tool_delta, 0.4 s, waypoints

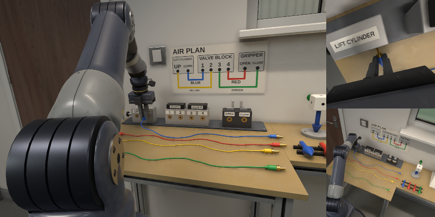R -102 264 874, 4 99 15, 95 1 -32, 13. Camera 318, -2 25 97, 100 6 0

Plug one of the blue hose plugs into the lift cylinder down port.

R510500502500500500487
